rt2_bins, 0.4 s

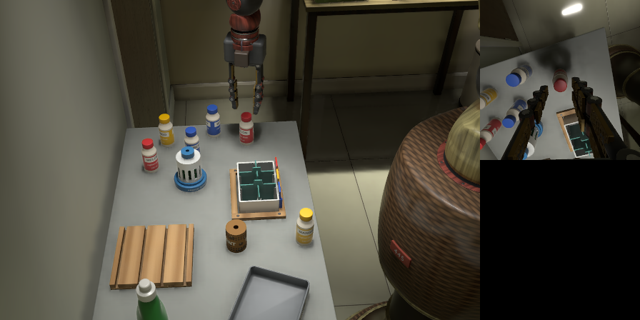R 309 -497 129, 0 0 -100, -78 62 0, 42. Base. Camera 797 497 914, -32 -68 -66, -90 44 -2

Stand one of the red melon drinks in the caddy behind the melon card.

0 127 128 125 128 128 128 174 128 128 128
